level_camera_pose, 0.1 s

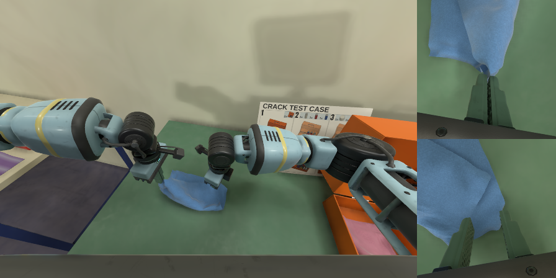R 33 482 269, 0 99 11, 48 -10 87, 33. L -164 420 243, -1 100 0, -25 -1 -97, 2. Base. Head 0 44. Camera 550, 0 70 72, 100 0 0
R508621317500599511548490587033 L459605311499600500475499403002 B500500500 E500500

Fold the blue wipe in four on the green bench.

R503625319503599512551488585033 L459605311499600500475499403000
